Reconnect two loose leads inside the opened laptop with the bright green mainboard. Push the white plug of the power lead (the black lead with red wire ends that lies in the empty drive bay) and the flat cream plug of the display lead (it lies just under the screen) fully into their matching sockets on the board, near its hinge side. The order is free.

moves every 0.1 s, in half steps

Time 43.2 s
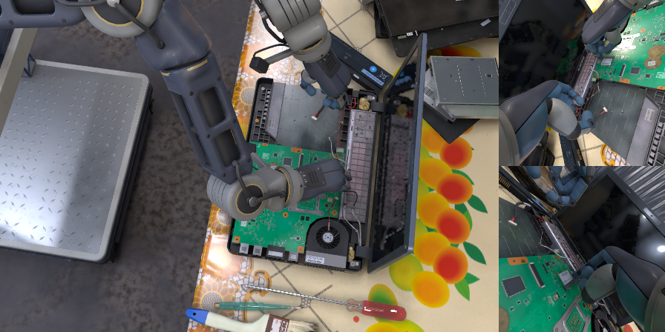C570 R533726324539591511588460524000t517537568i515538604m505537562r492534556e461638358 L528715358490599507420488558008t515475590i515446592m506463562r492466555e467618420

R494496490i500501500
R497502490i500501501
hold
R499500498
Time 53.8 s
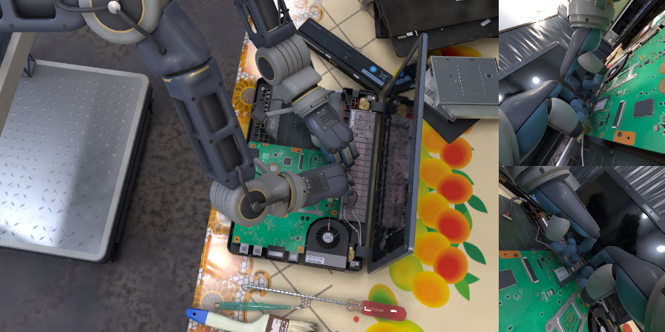C570 R535726322539591511588460524000t517537567i515538604m505537562r492534556e461639357 L537726329533580450456560567000t518463568i514460605m505463562r491466556e472658425

hold
hold
L498500501
Li500499500
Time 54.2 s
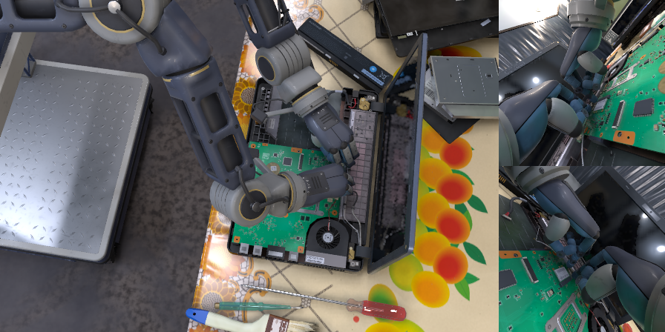C570 R535726322539591511588460524000t517537567i515538604m505537562r492534556e461639357 L537726329533580450456560567000t518463568i514460605m505463562r491466556e472658425

L497500499
L497500499
L497500499i500499500
Li500499500
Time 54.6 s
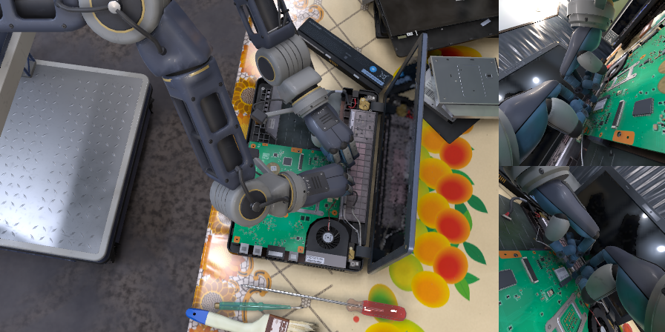C570 R535726322539591511588460524000t517537567i515538604m505537562r492534556e461639357 L537726329534580450456560567000t518463568i515461604m505463562r491466556e472658425

hold
L498502497
hold
hold
